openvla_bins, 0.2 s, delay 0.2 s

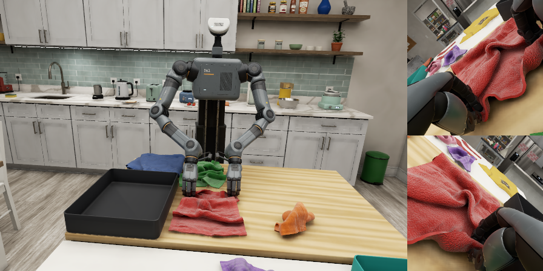R -54 269 1177, -4 97 23, -8 22 -97, 5, tips 17 42 120, 25 62 124, 6 64 124, -14 58 121. L 128 270 1196, -2 99 17, 8 -16 98, 0, tips 17 -45 121, 25 -58 124, 6 -58 124, -13 -53 121. Base. Camera 1388, 3 -96 -28

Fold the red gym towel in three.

129 113 123 124 128 128 0 128 128 128 128 128 128 128 128 128 128 128 128 132 114 121 126 129 129 0 128 128 128 128 128 128 128 128 128 128 128 128 128 128 128
